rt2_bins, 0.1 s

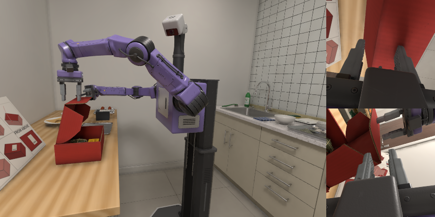R 537 -177 270, 10 99 -1, 12 0 99, 28. L 572 34 274, 2 0 -100, -100 0 -2, 51. Base. Camera 387 890 379, -28 -94 -18, -96 28 3

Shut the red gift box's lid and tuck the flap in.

0 128 128 127 128 128 128 180 127 128 123 129 126 128 116 128 128 128
